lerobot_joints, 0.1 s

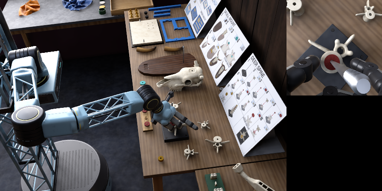R joints 83 84 83 106 100 -54 -109, 714 -286 931, 40 25 -88, 62 -78 6, 52, tips 0 -37 176, 30 125 157, 0 38 178, -30 -25 119. Torso joints 553. Base. Camera 535 -1292 2041, 4 74 -67, 99 -12 -8
{"j1.pos": 82.7, "j2.pos": 83.5, "j3.pos": 82.6, "j4.pos": 105.7, "j5.pos": 99.8, "j6.pos": -53.6, "j7.pos": -109.1, "grip.pos": 34, "thumb_x.pos": 0.0, "thumb_y.pos": -37.3, "thumb_z.pos": 175.8, "index_x.pos": 30.3, "index_y.pos": 125.2, "index_z.pos": 156.5, "middle_x.pos": 0.0, "middle_y.pos": 38.4, "middle_z.pos": 177.8, "ring_x.pos": -30.3, "ring_y.pos": -25.1, "ring_z.pos": 119.1, "t1.pos": 552.6, "forward.pos": 0.0, "left.pos": 0.0, "turn_left.pos": 0.0}

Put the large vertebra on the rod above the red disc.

{"j1.pos": 82.8, "j2.pos": 82.9, "j3.pos": 83.3, "j4.pos": 105.8, "j5.pos": 100.6, "j6.pos": -54.2, "j7.pos": -109.1, "grip.pos": 34, "thumb_x.pos": 0.0, "thumb_y.pos": -37.3, "thumb_z.pos": 176.0, "index_x.pos": 30.3, "index_y.pos": 127.6, "index_z.pos": 153.8, "middle_x.pos": 0.0, "middle_y.pos": 38.3, "middle_z.pos": 177.8, "ring_x.pos": -30.3, "ring_y.pos": -25.4, "ring_z.pos": 119.9, "t1.pos": 552.7, "forward.pos": 0.0, "left.pos": 0.0, "turn_left.pos": 0.0}
